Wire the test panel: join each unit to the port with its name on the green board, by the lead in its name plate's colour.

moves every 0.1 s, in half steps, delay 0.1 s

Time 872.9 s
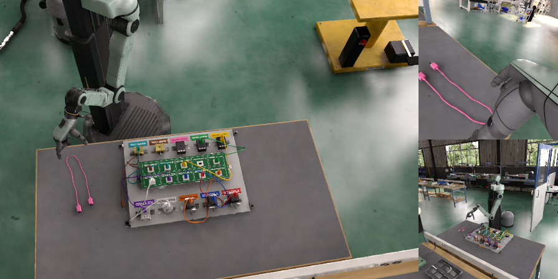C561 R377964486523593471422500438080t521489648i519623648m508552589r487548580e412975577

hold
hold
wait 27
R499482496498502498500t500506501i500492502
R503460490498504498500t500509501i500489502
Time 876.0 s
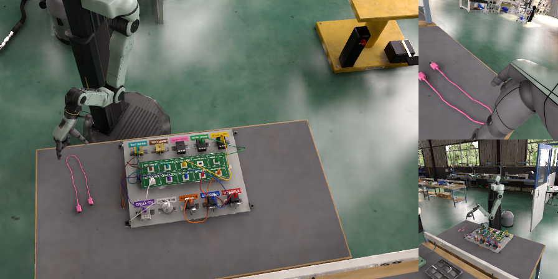C561 R377964486523593471422500438082t520487648i519625648m508552589r487548580e412975577

R506438473494508497500t499511501i500487501
R510424454489512495500t499510500i500489500
R513428434489516493500t500510500i500490500
R518444413487518494500t500511500i500490500
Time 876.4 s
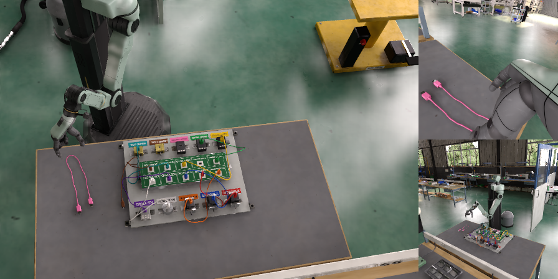C561 R378951480523590464418499443062t519500649i519610650m508552589r487548580e409970567

R520472400485518494500t500511500i500490500
R524498394485520494500t500511500i500489500
R522528398485520494500t500510500i500489500
R521554404483518494500t500509500i500489500
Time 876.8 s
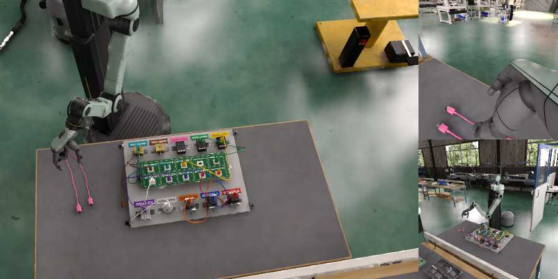C561 R383945454522584451410499457039t519515649i519595650m508552589r487548580e412963555

R517578421483518494500t500509500i501489500
R516594437483520494500t500510500i500495500
R512604458483520494500t500510500i500495500
R509604475485518494500t500501499i500496499
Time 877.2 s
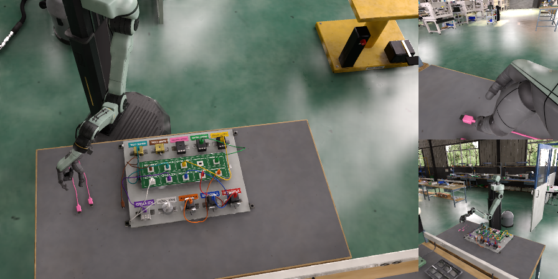C561 R386959439519578441405499469024t519525649i520584650m508552589r487548580e418965555

R504582487489512495500t500503499i501491499m500500497r500500497
R500556498494508499500t500502500i500498500m499500500r500500501
R500530502496504499500t500501500r500500501
Rt500505499i500497499m500500499r500500499
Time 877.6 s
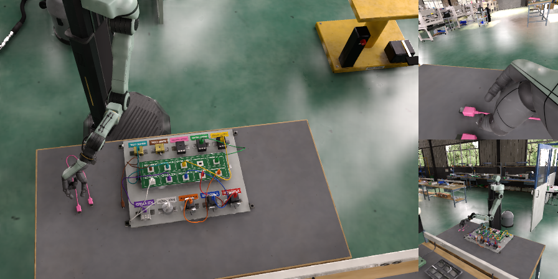C561 R387977434515572433402500479016t519530648i520578650m508552588r487548579e422969561

Rt500501500i500501500m500500501r500501500
Rt500502500i500499500m500500501r500500499
R500502500t500504500i500496500m500500498r500500498
R501504494t500500501i500502500m500500501r500500501
R502506488500498500500
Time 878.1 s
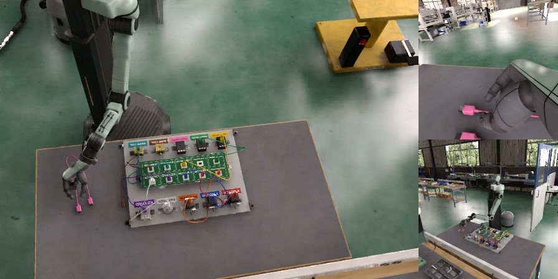C561 R387978434515572432402500479010t520534648i521576650m508552588r487549578e422970562

R503510477500494500500r500500502
R504514469500492502500t500499500
R505516465500492502500
R505516467500494500500
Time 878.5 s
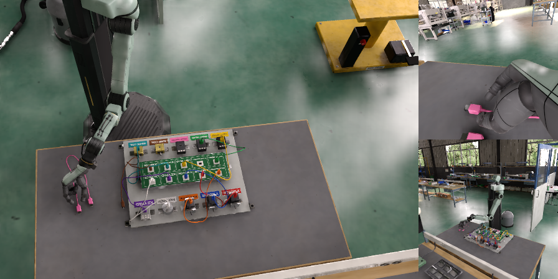C561 R388981428518572433403500474015t519532649i521580650m508552590r487549580e421968559

R505516477500496500500
R504514485500496500500
R503508492
R500506498
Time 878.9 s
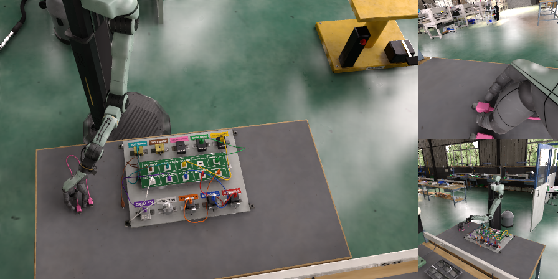C561 R389984423520572434404500471015t520532649i521580650m508552590r487549580e421966556

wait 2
Rt499502500
Rt499506500i500497501
hold
Rt499506499i500496500
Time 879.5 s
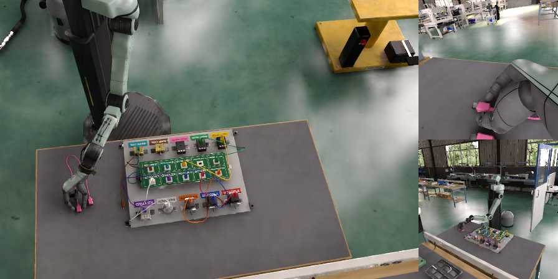C561 R389984423521572434404500471013t521533649i521580650m508552590r487549580e421965556

Rt498506500i500494500
Ri500494500
Rt498505500i500494500
Rt498503499i500497499
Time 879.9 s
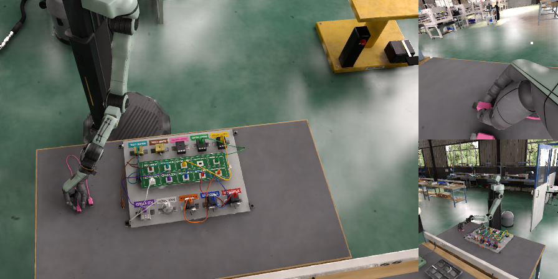C561 R389984423521572434404500471005t521539650i521574651m508552590r487549580e421965556

Rt499508497i501492497m500500498r500500499
Rt499514495i502487495m500499496r500500496
Rt500518494i503485495
Rm500500496r500500496
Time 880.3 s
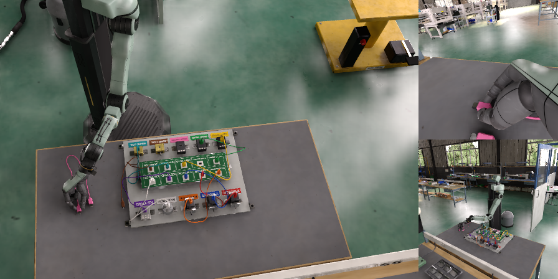C561 R389984423521572434404500471003t521540649i521572650m508552588r487549578e421965556

Rt499516495m500500496r500500497
Rm500500496r500500497
Rt500516495m500500496r500501497
E503500
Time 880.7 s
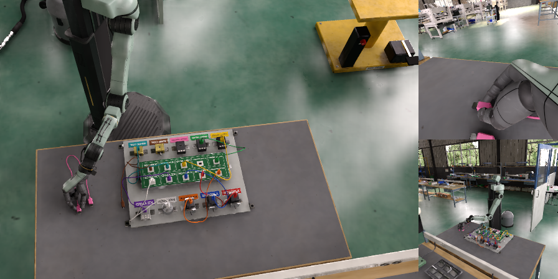C561 R389984423520572434404500471002t521540649i522572650m508552583r487549574e421965556

Rm500500496r500501497 E519499
E547497
Rm500501497r500501497 E580494
E606492
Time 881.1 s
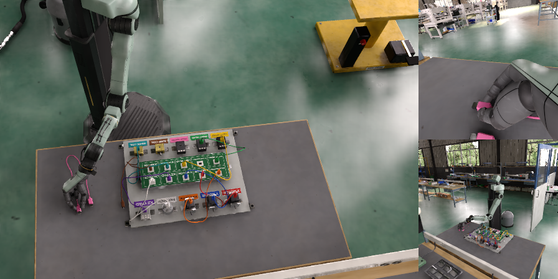C561 R389984423520572434404500471002t522540649i522572650m508552579r487550570e421965556

E616492
Rm500501498r500501499 E608492
E583494
hold
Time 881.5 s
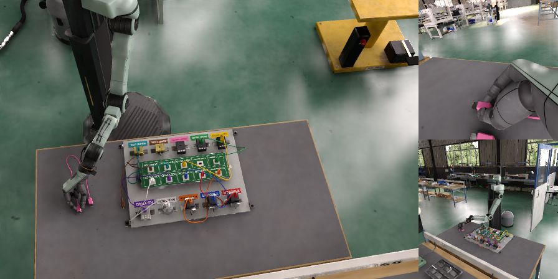C561 R389984423520572434404500471003t522540649i522572650m508553577r487551568e421965556

hold
hold
hold
hold
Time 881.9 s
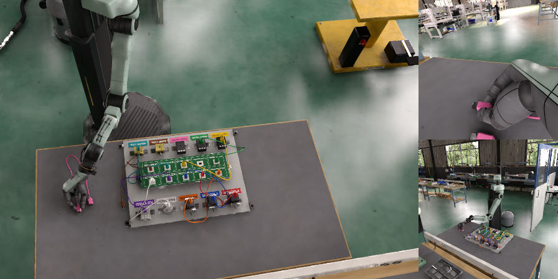C561 R389984423520572434404500471003t522540649i522572650m508554575r486552568e421965556

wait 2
R500496500
R500486500
R500460500494500498500t501513496i501488496
R501434503488500497500t502509498i500492498
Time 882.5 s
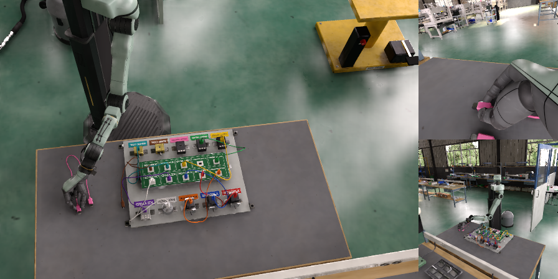C561 R389983423520572434404500471003t520541649i522572650m508554575r486552568e421965555

R504408505480498494500t502507498i500494498
R508388503473496490500m500500501
R511380505469498489500t501508498i501492498
R514380504467498488500t501509497i502490497
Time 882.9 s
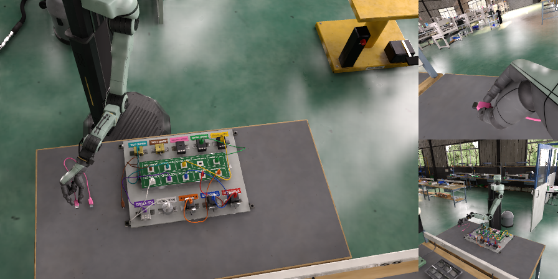C561 R390966423523563426405500470004t521540649i521573650m508554575r486552568e420966556

R519380503467496488500t501511497i502489497
R521378501466496490500t501512496i502487496
R522380503466496490500t501514496i502486495
R522382503467498488500t501515496i502484495
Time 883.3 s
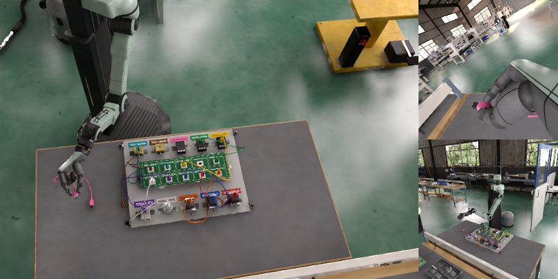C561 R394934424530538412405500468003t521541648i521573650m508554576r486552568e420965555

R523380501467498488500
R523380501467496488500
R523380501470496490500t501510497i501489497m500501499
R521378501478498493500t501509497i501491497
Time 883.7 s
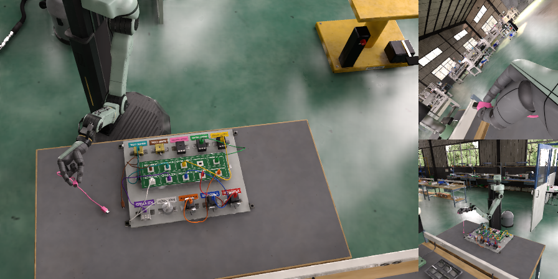C561 R400907424534512407406500465003t521541649i521572650m508554576r486552568e420962551

R516376501488500497500t501506498i501493498
R513374502494500498500m500500501
R509372501t501507498m500499501
R507374500t501509498i501491498
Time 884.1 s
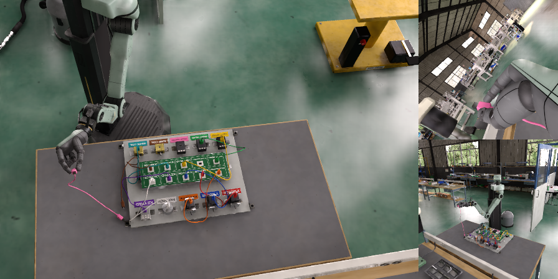C561 R404878424535500406406500465004t521540649i521573650m508555575r486552568e420951539

R504380498t501507498i501493498
R503392495t501509498i501491498
R503406492t501507498i501492498
R503424492
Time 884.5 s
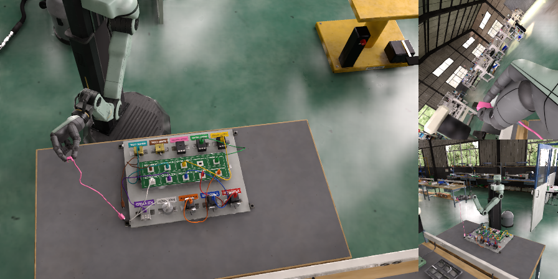C561 R405852423535500406406500465004t522540649i521573651m508554576r486552568e418933525

R502446494
R502468497r500500501
R502486497
R501494498
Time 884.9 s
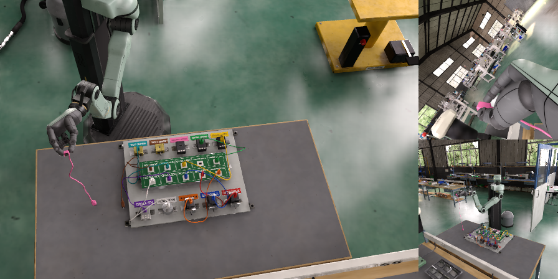C561 R405839422535501406406500465004t522540649i521573651m508554576r486552568e418922519

hold
hold
hold
hold
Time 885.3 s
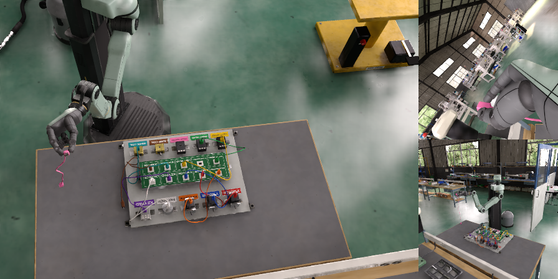C561 R405838421535500406406500465004t522540649i521573651m508554576r486552568e418922519

hold
hold
hold
hold
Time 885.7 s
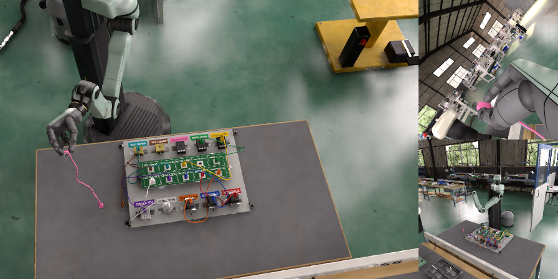C561 R405838421535500406406500465004t522540649i521573651m508554576r486552568e418922519

hold
hold
hold
hold
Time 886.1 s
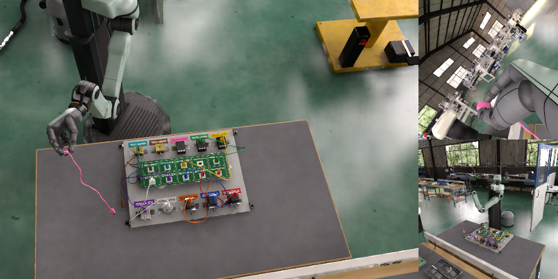C561 R405839421535500406406500465004t522540649i521573651m508554576r486552568e418922519

hold
R502490504500498500500
R505480503500494500500
R508466505500488500500
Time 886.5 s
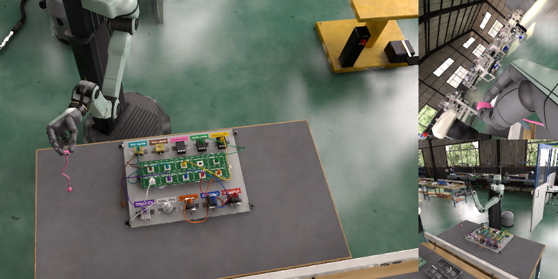C561 R405838421536500407407500464004t522540649i521573651m508554576r486552568e418921519

R515456510500486500500
R523448515500484500500t500507498i501491497
R531446518500482500500i501492497
R538444522500482500500m500500501
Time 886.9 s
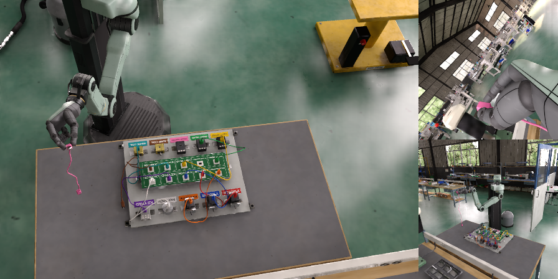C561 R408830423544500410410500456004t522540649i521573651m508554576r486552568e415914516

R543444526500482500500i501493498
R552444529500482500500
R562444533500482500500i501492498
R570444539502482501500i501492498
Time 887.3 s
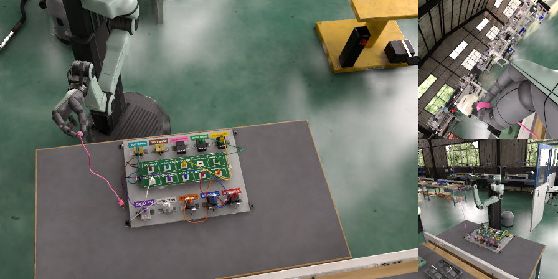C561 R418818428555500417417500445004t521540649i521573650m508554577r486552568e415904513

R577444543502480501500
R584446547500480500500
R592448550500482500500t501509498i502490497m500500499r500500499
R599456553500482500500t501507499i501492498
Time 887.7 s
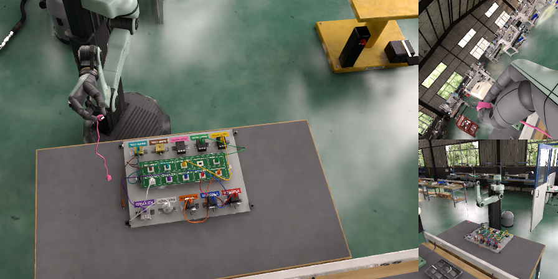C561 R437804439568500427427500432004t521540649i521573650m508554577r486552568e421894511

R604466556500482500500
R606480557500482500500t501508498
R606490557499482502500t501510497i502490497
R607496555499480502500t500508497i501492497
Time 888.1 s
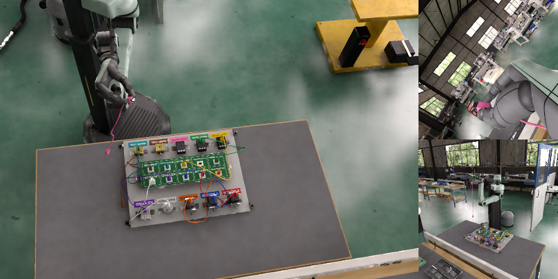C561 R460797452577500436436501423004t521540649i521572650m508553576r486552568e436887510

R608498554500480500500
R609500552500482500500t501507498i501493498
R609498552500482500500
R611500549500482500500m500500501
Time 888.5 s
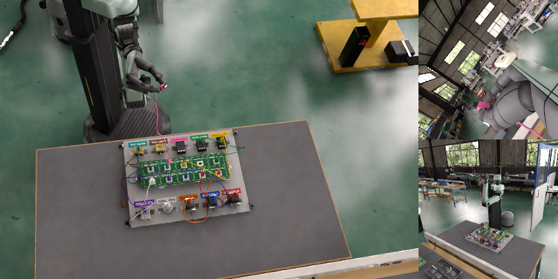C561 R485796464585500448448500415004t521540649i521572650m508553576r486552568e454886512

R610500548500482500500r500500501
R611500546500480500500
R612498544500480500500
R614500541500482500500
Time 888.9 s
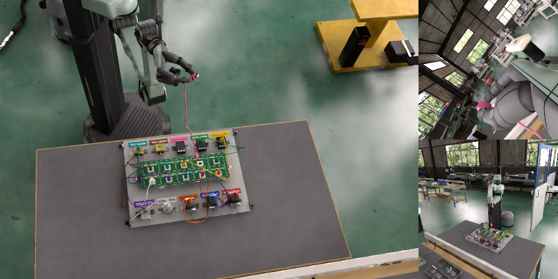C561 R510796476592500460460500408004t522540649i521573650m508553577r486552568e473886519

R614500541500482500500
R615500539500482500500
R615500536500482500500
R616500535500482500500i501491497
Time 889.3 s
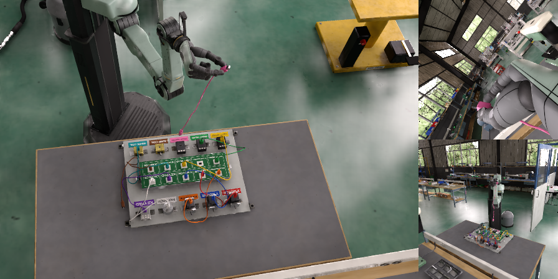C561 R537796485596500473473500404004t522540649i521573650m508553577r486552568e490886529

R616500535500482500500t501509498i502490497r500500499
R617500533500482500500t501511497i502489497m500501499
R617500533500482500500t501513496i502488496
R615500532501482498500t501514496i502486496
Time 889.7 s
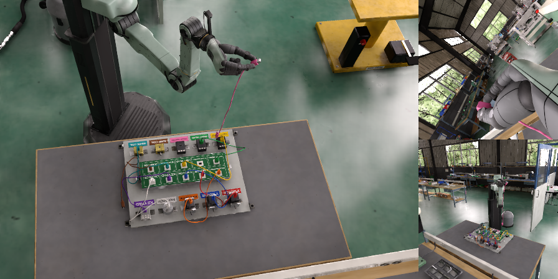C561 R563796494599501487487500401004t522540649i522572650m508554577r486552568e503885539

R614500531499484497500t501515496i502484495
R607502529498484499500
R600506527500482500500
R590516523501482498500
